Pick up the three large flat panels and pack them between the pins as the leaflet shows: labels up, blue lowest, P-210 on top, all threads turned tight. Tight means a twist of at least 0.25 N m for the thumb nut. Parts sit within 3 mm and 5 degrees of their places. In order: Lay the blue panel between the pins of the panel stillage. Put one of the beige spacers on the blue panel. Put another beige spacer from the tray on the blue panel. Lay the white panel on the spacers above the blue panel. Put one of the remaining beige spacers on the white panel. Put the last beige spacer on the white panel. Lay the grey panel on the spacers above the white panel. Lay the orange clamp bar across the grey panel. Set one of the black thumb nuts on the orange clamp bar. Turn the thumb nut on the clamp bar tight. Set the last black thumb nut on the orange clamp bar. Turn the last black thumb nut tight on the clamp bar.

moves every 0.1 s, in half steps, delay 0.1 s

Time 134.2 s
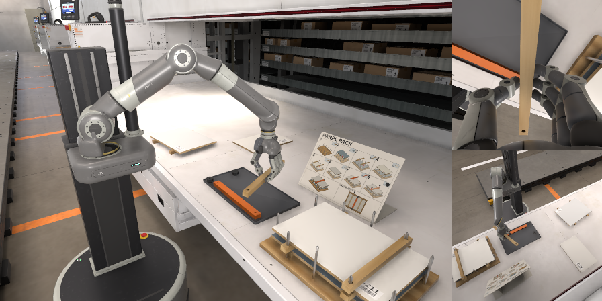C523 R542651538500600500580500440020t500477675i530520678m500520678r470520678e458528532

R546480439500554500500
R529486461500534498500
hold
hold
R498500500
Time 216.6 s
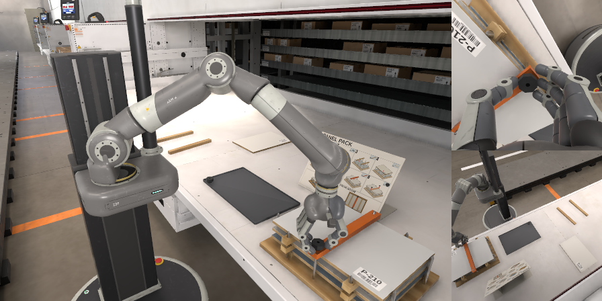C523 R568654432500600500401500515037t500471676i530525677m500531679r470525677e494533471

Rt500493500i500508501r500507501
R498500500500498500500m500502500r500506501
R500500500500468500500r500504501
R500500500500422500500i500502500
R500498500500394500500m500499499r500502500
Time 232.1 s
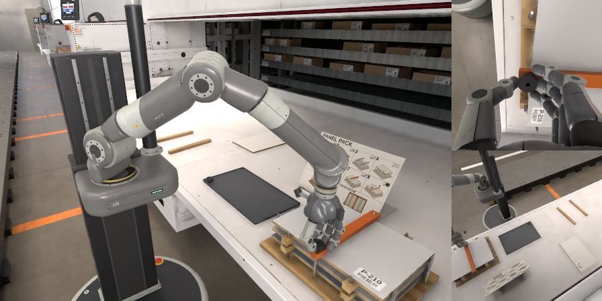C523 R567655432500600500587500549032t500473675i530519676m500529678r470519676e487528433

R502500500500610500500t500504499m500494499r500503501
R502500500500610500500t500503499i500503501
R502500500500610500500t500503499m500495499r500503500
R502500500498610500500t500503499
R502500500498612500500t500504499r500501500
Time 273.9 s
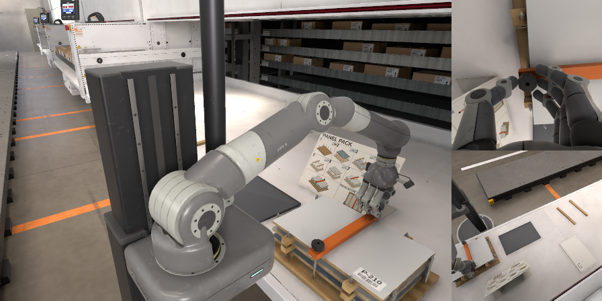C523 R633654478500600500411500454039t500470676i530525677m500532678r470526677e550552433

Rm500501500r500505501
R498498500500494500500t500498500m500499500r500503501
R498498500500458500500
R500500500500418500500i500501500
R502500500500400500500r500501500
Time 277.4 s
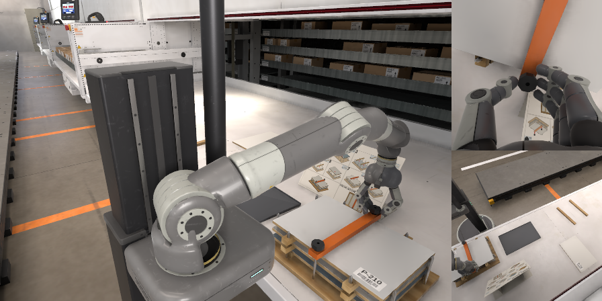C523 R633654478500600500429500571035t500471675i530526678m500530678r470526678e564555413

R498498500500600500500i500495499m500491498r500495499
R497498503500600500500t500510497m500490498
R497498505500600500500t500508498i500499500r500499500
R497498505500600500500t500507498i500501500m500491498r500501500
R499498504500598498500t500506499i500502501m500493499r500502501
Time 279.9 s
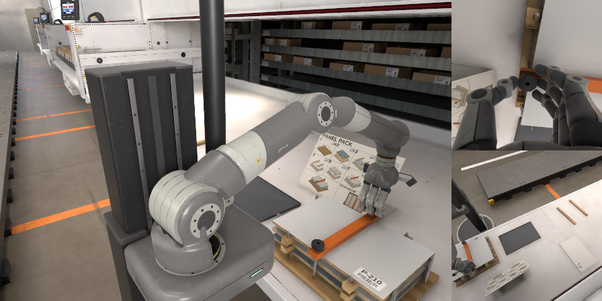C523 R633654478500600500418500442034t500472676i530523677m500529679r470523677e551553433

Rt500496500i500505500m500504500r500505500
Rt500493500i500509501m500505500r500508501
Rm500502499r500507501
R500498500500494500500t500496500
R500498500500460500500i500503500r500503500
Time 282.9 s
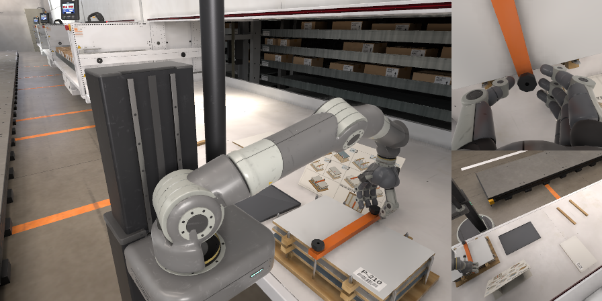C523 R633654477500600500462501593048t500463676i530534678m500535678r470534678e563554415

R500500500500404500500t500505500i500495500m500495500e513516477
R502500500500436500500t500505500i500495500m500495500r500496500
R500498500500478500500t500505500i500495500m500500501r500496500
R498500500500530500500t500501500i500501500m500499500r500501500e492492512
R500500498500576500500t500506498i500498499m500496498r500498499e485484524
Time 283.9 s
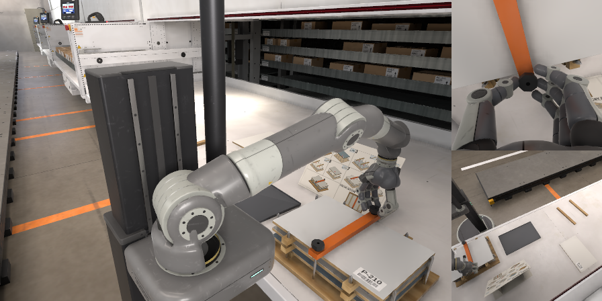C523 R633654477500600500479500598032t500474675i530521676m500529678r470522676e562554416

R497498505500600500500t500510497
R499498504500600498500t500509498i500500501m500491499r500500501
R499498504500598498500t500509498i500501501m500492499r500501501
R499498504500598500500t500508498i500502501m500493499r500502501
R499500504500600500500t500506499i500502501m500495499r500502501
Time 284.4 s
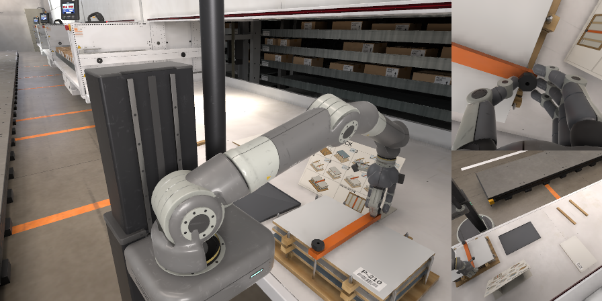C523 R632654477500600500568500573032t500473675i530520677m500528678r470521676e560552419

R501500504500600500500t500505499i500503501m500496499r500503501
R500500502502600500500t500504499
R500500502502600498500t500504499i500502500m500497499r500502500
R500500502500600498500t500503499i500502500r500502500
R503500503500600500500
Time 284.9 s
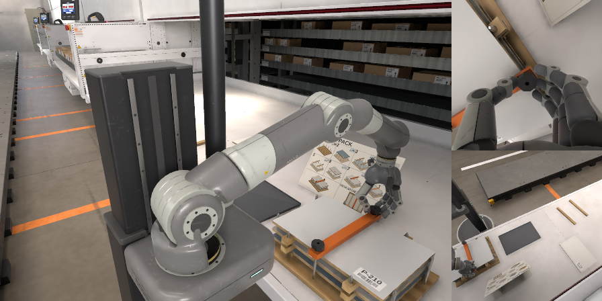C523 R632654478500600500599500486033t500472676i530523678m500528678r470524677e557551422

R502500502500602500500t500504499
R502500502500604500500t500505498i500499500m500496499r500499500
R502500500500606498500t500506498
R502500500500606498500t500507498m500495499
R502500500500604500500i500499500m500494499r500498500
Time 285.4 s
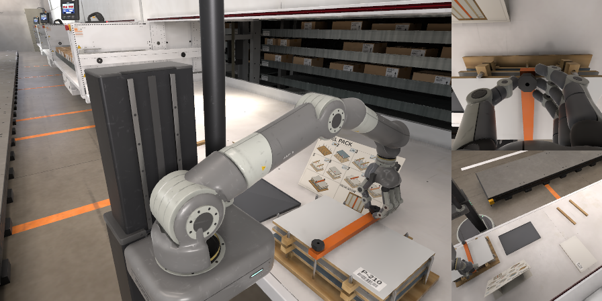C523 R632654478500600500543500410033t500472676i530524678m500529678r470524677e555552427

R502500500500604500500
R502500498500604500500i500499500
R500500498500604500500t500504499m500495499
R500500498500604500500t500501500m500498500
R500500498500602498500t500499500i500501500m500501500r500501500
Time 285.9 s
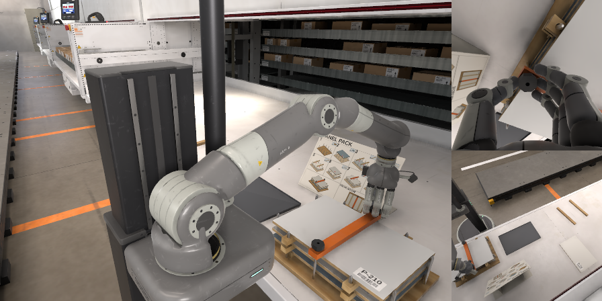C523 R633654478500600500447500415033t500473676i530523677m500529678r470523677e552553431

R500500498500574498500t500498500i500503500m500502500r500503500
R500500500500530500500t500497500i500505500m500503500r500505500
Rt500496500i500505500m500504500r500505500
R500500498500500500500t500493499i500509500m500506499r500509500
Rt500494500m500503500
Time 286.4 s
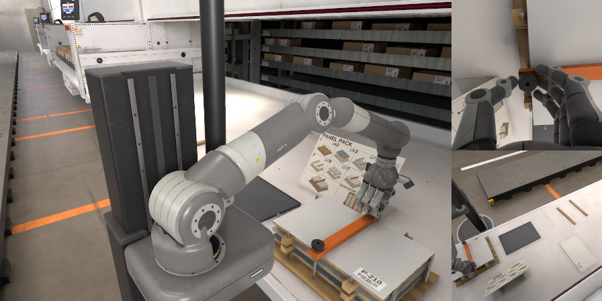C523 R633654478500600500411500454040t500469676i530527678m500533679r470527677e550553433

Rm500501500
R500500500500494500500m500499500r500502501
R500500500500460500500
R500500500500420500500
R498498500500398500500
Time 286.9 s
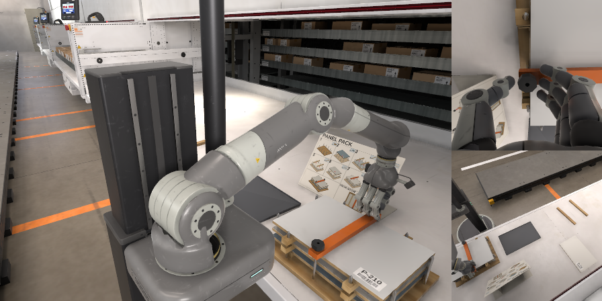C523 R633654478500600500418500443048t500464676i530534678m500535678r470534678e551553433

R498498500500394500500
R500498500500396500500
R500498500500396500500
R500500500500396500500
R498500500500396500500
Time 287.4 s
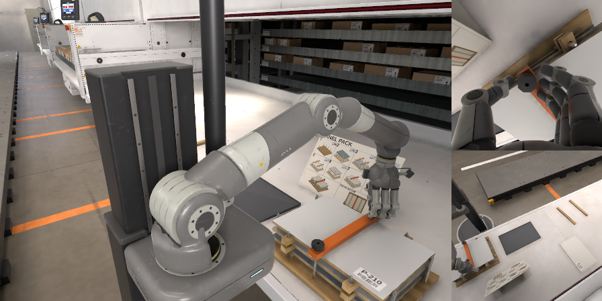C523 R633654478500600500503500400048t500463676i530534678m500535678r470534678e553552429

R500500500500396500500
R498498500500396500500
R500500498500396502500
R500500498500398502500
R500500498500400500500
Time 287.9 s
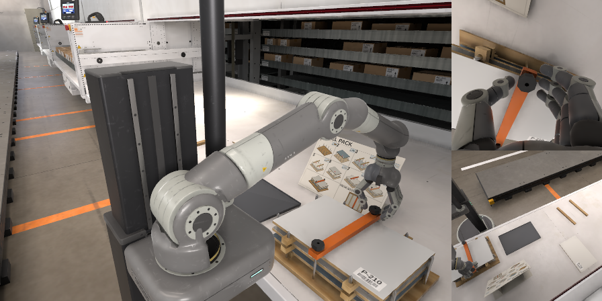C523 R632654478500600500586500449048t500463676i530534678m500535678r470534678e556551424

R498498500500400500500
R500498498500400500500
R502500498500402500500
R500500500500402500500
R500500500500400500500
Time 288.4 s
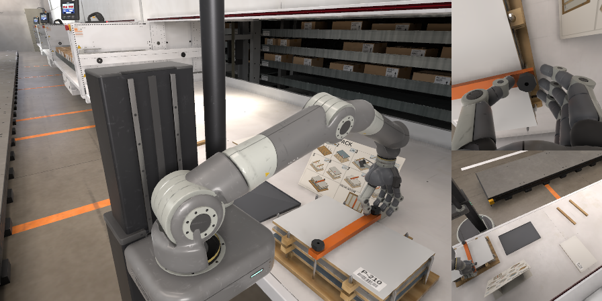C523 R633654478500600500591500541048t500463676i530534678m500535678r470534678e559552420

R500500500500400500500
R500498498500400500500
R500498498498400500500
R500500500498400500500
R500502500500402500500e513510483
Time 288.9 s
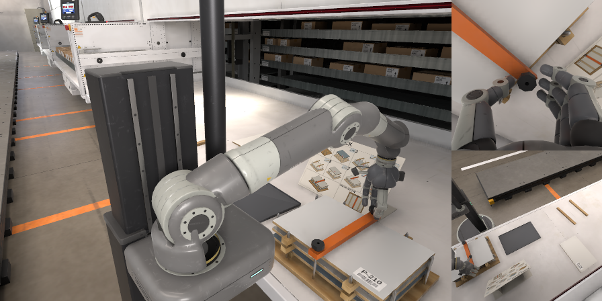C523 R633654478500600500518500598048t500463676i530534678m500535678r470534678e561553417

R502500500500402500500
R500498500500400500500t500505500i500496501m500494500r500494500e513512483
R500498502500400500500t500512500i500489501m500487500r500487500
R500500500500404500500t500512500i500489500m500487500r500487500e515516483
R500500500500436500500t500512500i500487500r500488500
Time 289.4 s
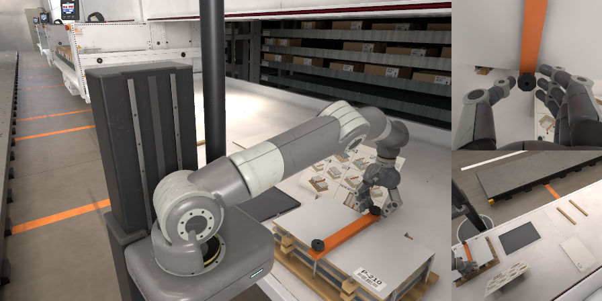C523 R633654478500600500430500572039t500468676i530530678m500530678r470529679e564556413

Rt500500499i500494500m500501499r500494500
R498502498500530500500t500499499i500495499r500496499e493490514
R498502498500576500500t500508498m500491498r500497499e482480530
R498500500500598500500t500517495i500495498m500487497r500494497
R500498500500600500500t500524492i500492497m500484496r500491496
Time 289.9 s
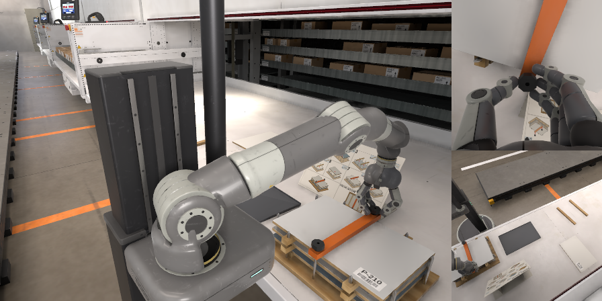C523 R633654478500600500429500571034t500472676i530518678m500529679r470517678e563555414

R498498500500600500500t500523491m500484495r500492497
R498498502500600500500i500495498m500482495
R497498507500600500500t500520492m500481495
R497498507500600498500
R499498506500602498500
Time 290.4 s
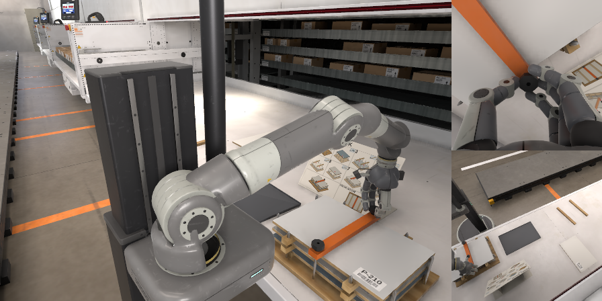C523 R633654477500600500518500598031t500475676i530511675m500530679r470508674e561553417

R501498506500602500500
R502498508500600500500
R504498507500600498500
R503498505500600498500
R505498503502600500500
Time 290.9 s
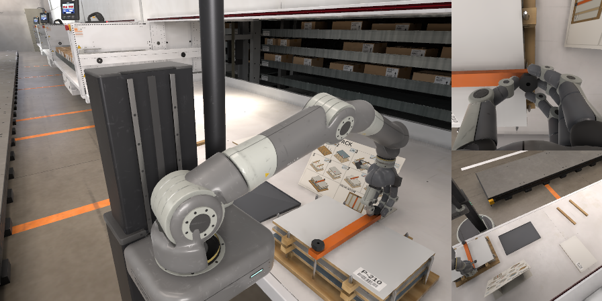C523 R632654477500600499591500542031t500475676i530510674m500529679r470508674e558552421

R505498503502602500500
R505498503500602498500
R507498503500604498500
R506498501500588500500
R506498501500548500500
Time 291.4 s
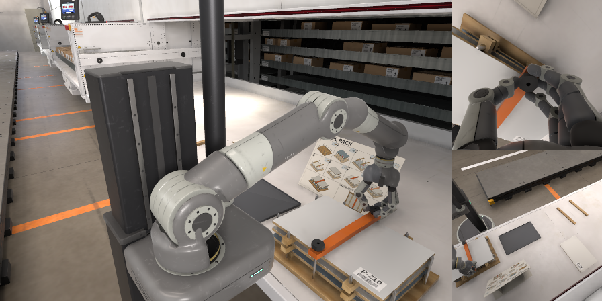C523 R632654478500600500586500449031t500475676i530510674m500530679r470508674e556551425

R506498499500516500500
hold
hold
R506496499t500512496m500488497
Rt500502500m500498500
Rt500499500i500501500m500501500r500501500
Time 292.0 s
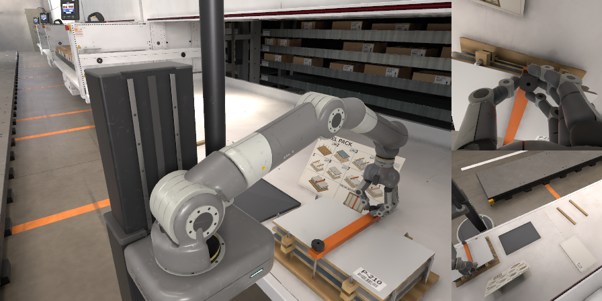C523 R632654478500600500574500432032t500475676i530510674m500530679r470508674e555551426

R505496497t500498500i500503500m500502500r500503500
Rt500498499i500505500m500504499r500505500
Rt500496499i500510501m500506499r500511501
Rt500489499i500519503m500509499r500519503
R500494502t500488499i500518503m500504499r500520503
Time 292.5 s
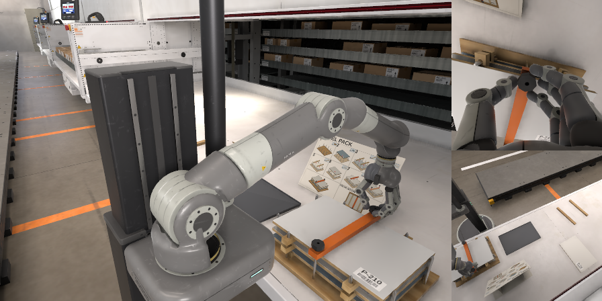C523 R632654478500600500573500431042t500469676i530515675m500534679r470513674e555551426

R498468500t500492499i500514502m500499499r500516502
R494440499t500499500m500497500r500509501
R483426489t500502500
R472426482
R464426475m500499500
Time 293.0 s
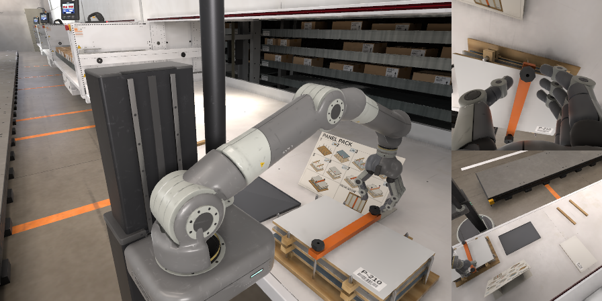C523 R631643477500600500573500431053t500461676i530534678m500536678r470534678e553544425

R462430475
R476458483
hold
R500502498
hold
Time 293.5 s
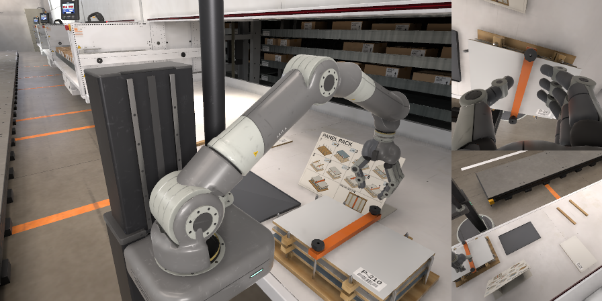C523 R624630473501600500573500431051t500461676i530534678m500536678r470535678e546529420

hold
hold
hold
hold
hold
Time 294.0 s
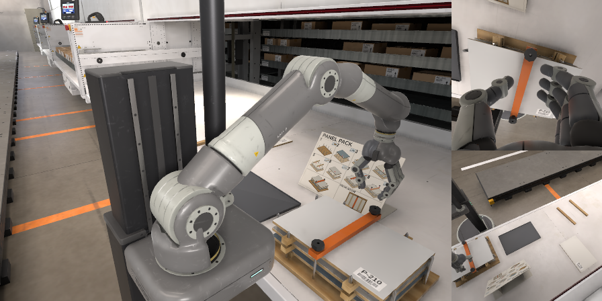C523 R624630472500600500573500431051t500462676i530534678m500536678r470535678e546529420

hold
hold
hold
hold
hold
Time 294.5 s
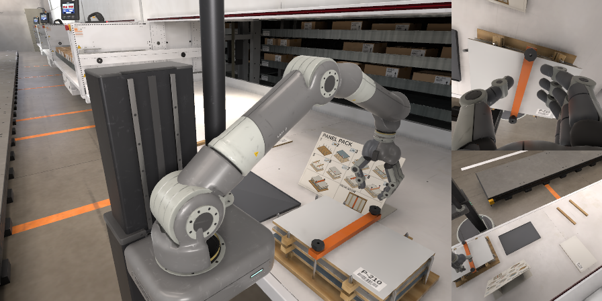C523 R624630472500600500573500431051t500462676i530534678m500536678r470535678e546529420

hold
hold
hold
hold
hold
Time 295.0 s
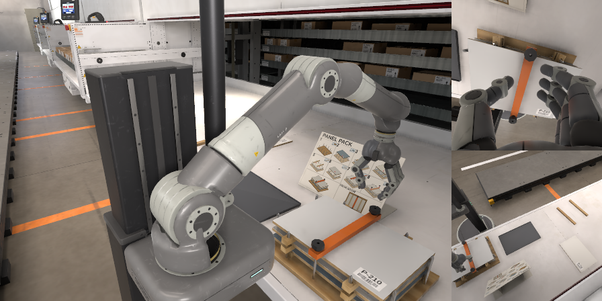C523 R624630472500600500573500431051t500462676i530534678m500536678r470535678e546529420

done
